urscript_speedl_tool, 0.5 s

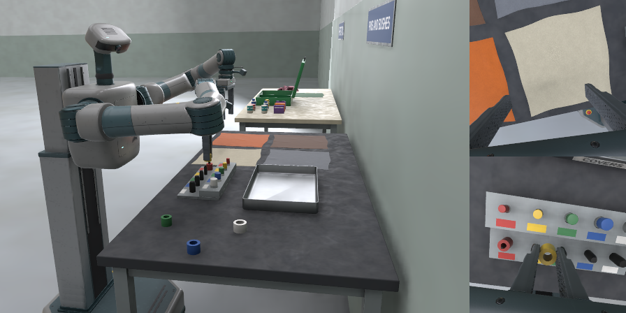R -110 438 1536, 0 100 -1, -18 -1 -98, 28. L -42 344 1913, 0 100 0, -26 0 -96, 128. Base. Camera 534, 0 28 96, 100 1 0

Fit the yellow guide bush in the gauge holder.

speedl(in_tool([-0.018, -0.029, 0.042, 0.00, 0.00, 0.00]), a=5) # right
rq_move(220) # right
speedl(in_tool([0.000, 0.000, 0.000, 0.00, 0.00, 0.00]), a=5) # left
rq_move(0) # left
set_base([0.000, 0.000, 0.000])
